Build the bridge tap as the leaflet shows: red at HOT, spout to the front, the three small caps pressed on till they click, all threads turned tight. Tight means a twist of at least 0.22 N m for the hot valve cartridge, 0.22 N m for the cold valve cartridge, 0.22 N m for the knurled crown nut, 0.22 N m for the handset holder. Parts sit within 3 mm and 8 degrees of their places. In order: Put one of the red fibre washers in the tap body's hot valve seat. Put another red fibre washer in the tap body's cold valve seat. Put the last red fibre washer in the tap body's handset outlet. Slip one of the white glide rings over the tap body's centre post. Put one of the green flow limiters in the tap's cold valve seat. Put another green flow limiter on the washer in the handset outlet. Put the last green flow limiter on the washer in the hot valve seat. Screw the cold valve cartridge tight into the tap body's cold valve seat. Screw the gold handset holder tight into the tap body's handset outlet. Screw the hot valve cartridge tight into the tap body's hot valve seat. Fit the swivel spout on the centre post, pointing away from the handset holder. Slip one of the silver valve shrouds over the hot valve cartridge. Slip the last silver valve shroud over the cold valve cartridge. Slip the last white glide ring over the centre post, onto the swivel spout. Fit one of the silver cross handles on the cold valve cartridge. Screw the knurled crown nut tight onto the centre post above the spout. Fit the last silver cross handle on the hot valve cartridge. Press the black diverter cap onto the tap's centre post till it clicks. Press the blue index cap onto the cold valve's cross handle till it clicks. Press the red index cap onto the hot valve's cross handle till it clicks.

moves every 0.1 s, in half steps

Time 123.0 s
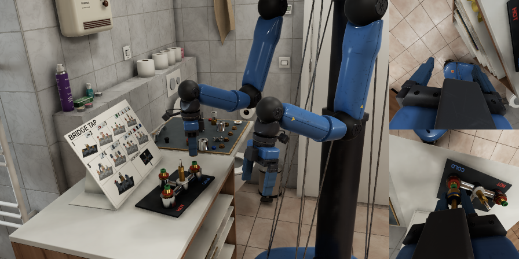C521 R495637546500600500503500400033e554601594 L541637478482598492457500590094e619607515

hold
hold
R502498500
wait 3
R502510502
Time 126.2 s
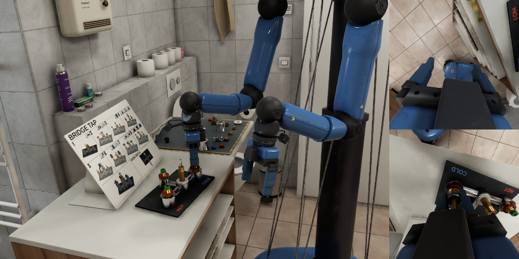C521 R495647546500600500503500400033e556602596 L541637478482598492457500590094e619607515

R500508500500508500500
R500506500500546500500
R500502502500586500500
R500502500500606500500
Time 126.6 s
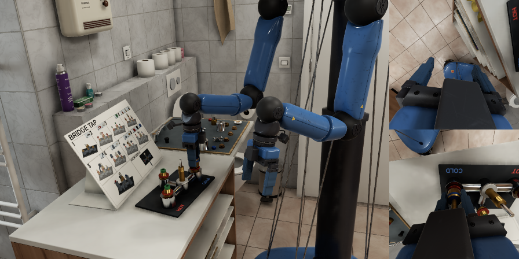C521 R495648546500600500460500408033e556602596 L541637478482598492457500590094e619607515

R500500500500608500500
R500500500500608500500
R500500500500610500500
R500500500500610500500
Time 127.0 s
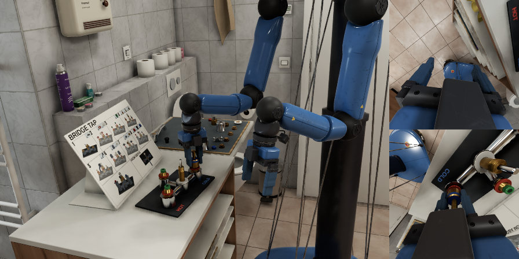C521 R495648546500600500405500468033e556602596 L541637478482598492457500590094e619607515

R500500500500608500500
R500500500500608500500
R500500500500610500500
R500500500500610500500
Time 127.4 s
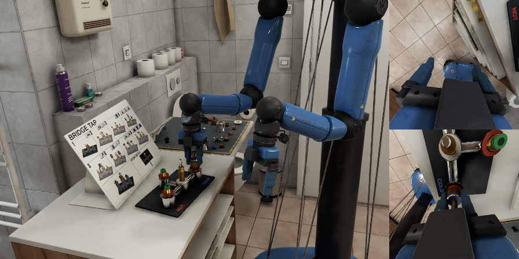C521 R495648546500600500412500548033e556602596 L541637478482598492457500590094e619607515

R500500500500608500500
R500500500500608500500
R500500500500610500500
R498500500500610500500
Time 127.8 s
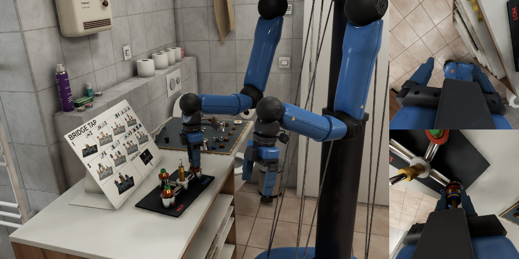C521 R495649546500600500477500597033e556602596 L541637478482598492457500590094e619607515

R498500500500608500500
R498500500500608500500
R498500500500608500500
R498500502500610500500
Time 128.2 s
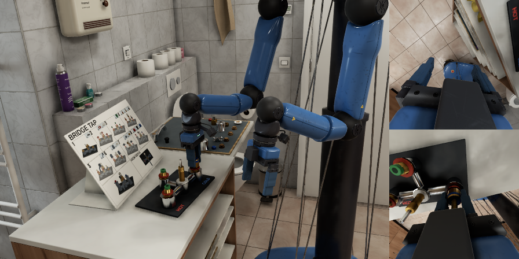C521 R495649546500600500555500583033e556602596 L541637478482598492457500590094e619607515

R500500502500610500500
R500500502502610500500
R500500502500608500500
R500500502500608500500
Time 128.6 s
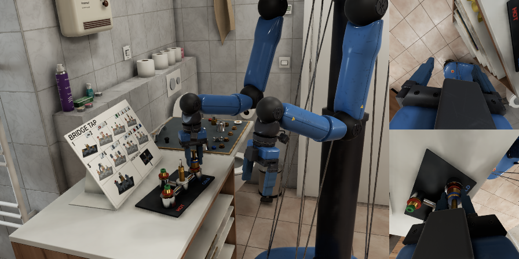C521 R495649546500600500599500515033e556602596 L541637478482598492457500590094e619607515

R500498502500602500500
R500498502500564500500
hold
hold
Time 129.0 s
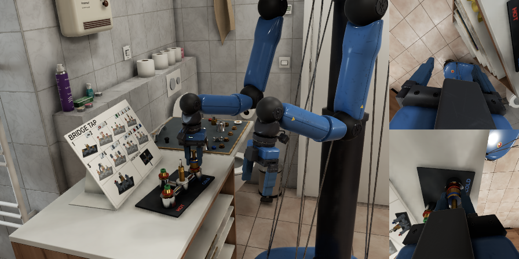C521 R495649546500600500597500477033e556602596 L541637478482598492457500590094e619607515

hold
R500500502500500500513
hold
hold
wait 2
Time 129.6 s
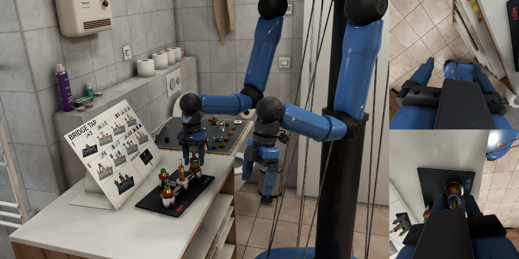C521 R495649546500600500597500477046e556602596 L541637478482598492457500590094e619607515

hold
R500498500500474500500
R500498500500430500500
R500500498500402500500
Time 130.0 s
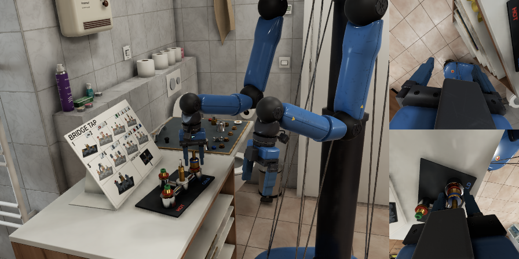C521 R495649546500600500599500511046e556602596 L541637478482598492457500590094e619607515

R500500500500394500500
R500500500500392500500
R500500500500390500500
R502498500500390500500
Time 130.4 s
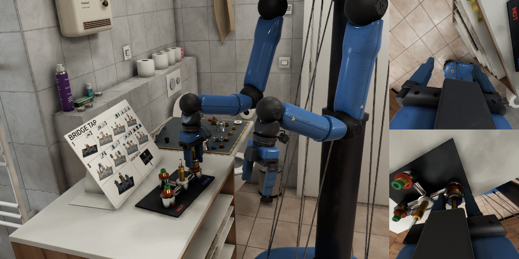C521 R495649546500600500559500581046e556602596 L541637478482598492457500590094e619607515

R502498500500392500500
R500500500500392500500
R500500500500392500500
R500500500500392500500
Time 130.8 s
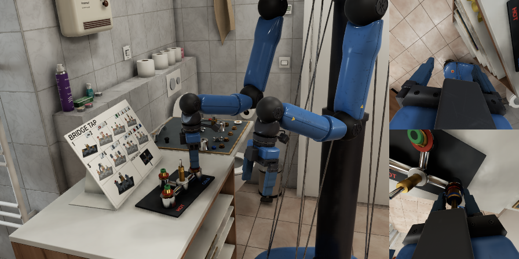C521 R495649546500600500481500598046e556602596 L541637478482598492457500590094e619607515

R500500500500390500500
R500498500500390500500
R500498500500392500500
R500500500500392500500
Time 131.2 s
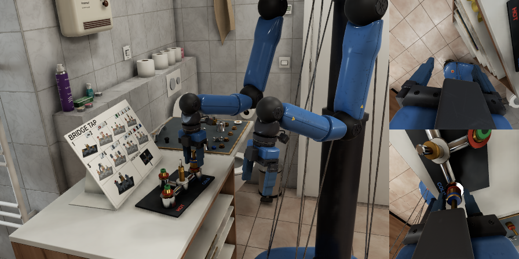C521 R495649546500600500414500552046e556602596 L541637478482598492457500590094e619607515

R500500502500392500500
R500498502500392500500
R500500500500392500500
R500500500500390500500
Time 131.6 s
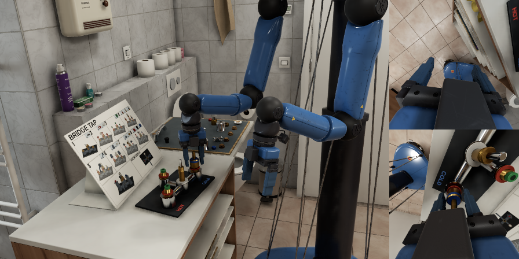C521 R495649546501600500404501472046e556602596 L541637478482598492457500590094e619607515

R502500500500390500500
R502498500498392500500
R500498500498392500500
R500500500500392502500
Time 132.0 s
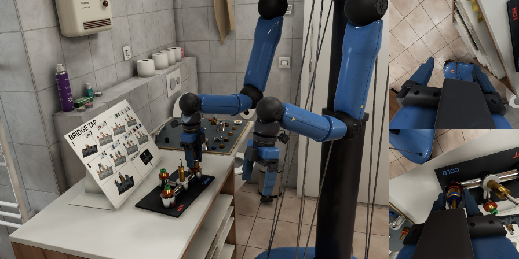C521 R495649546500600500456500410046e556602596 L541637478482598492457500590094e619607515

R500500500500392502500
R500500500500416500500
R500500500500460500500
R500500500500490500500
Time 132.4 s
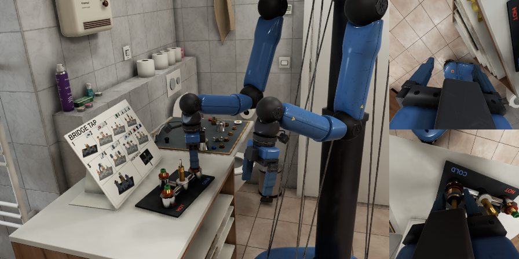C521 R495649546500600500504500400046e556602596 L541637478482598492457500590094e619607515

hold
R500498500500500500476
hold
hold
hold
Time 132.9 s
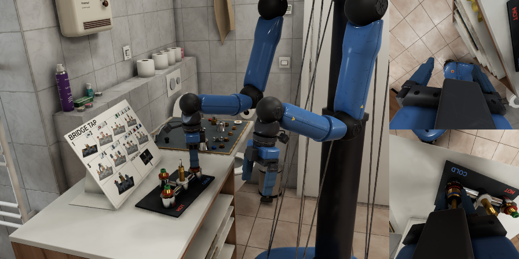C521 R495649546500600500504500400034e556602596 L541637478482598492457500590094e619607515

hold
hold
R500500502500526500500
R500500502500570500500
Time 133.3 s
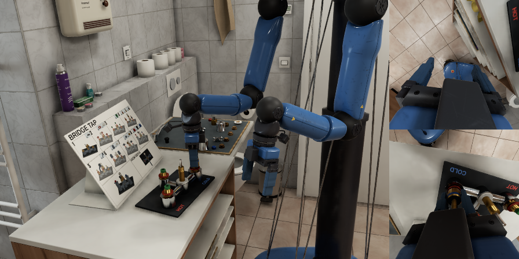C521 R495649546500600500488500401033e556602596 L541637478482598492457500590094e619607515

R500500500500598500500
R500500500500608500500
R500500500500610500500
R500500500500608500500
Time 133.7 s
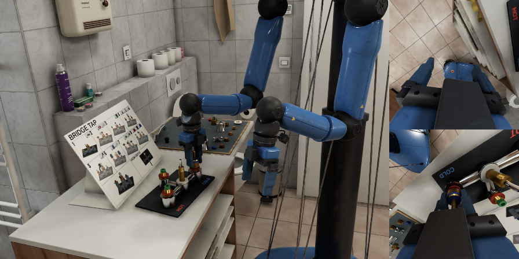C521 R495649546500600500420500440033e556602596 L541637478482598492457500590094e619607515

R500500500500608500500
R500500500500608500500
R500500500500608500500
R500500500500610500500
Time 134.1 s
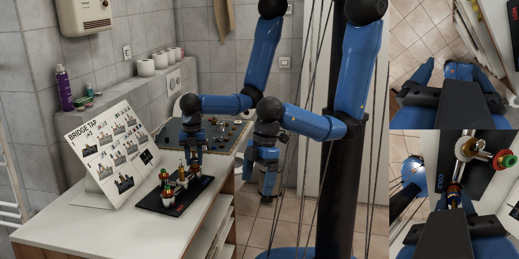C521 R495649546500600500402500519033e556602596 L541637478482598492457500590094e619607515

R500498500500610500500
R500498500500608500500
R500498500500608500500
R500498500500610500500
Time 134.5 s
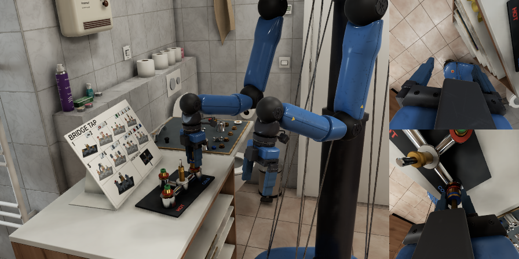C521 R495649546500600500447500585033e556602596 L541637478482598492457500590094e619607515

R500498500500610500500
R498498500500610500500
R498498500500608500500
R498498500500608500500
